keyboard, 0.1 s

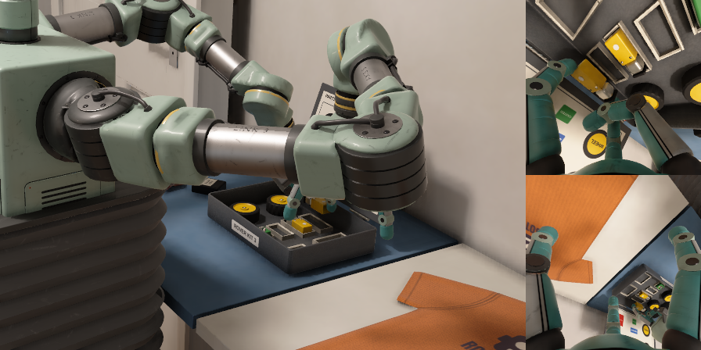R 151 513 1176, 0 100 0, -66 0 75, 142, tips 0 -82 147, 71 41 147, -71 41 147. L 120 654 1545, 36 91 22, -84 42 -34, 58, tips 0 -28 103, 53 -28 148, -20 -11 147. Base. Camera 1494, 2 37 93, 100 -6 0

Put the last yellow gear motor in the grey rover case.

L> d1 f7 w1 x15
